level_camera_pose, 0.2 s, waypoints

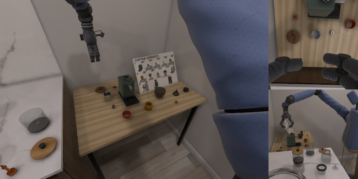R -253 295 698, 0 100 -1, 42 -1 -91, 36, tips 0 -31 159, 15 27 159, -15 27 159. Base. Head -17 37. Camera 635, 0 61 80, 100 0 0
R437574425500600499542499409036t500500500i500500500m500500500 B500500500 E500500

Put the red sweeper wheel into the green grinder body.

R440582437500600499555499417040t500499500i500503501m500503501 E501500
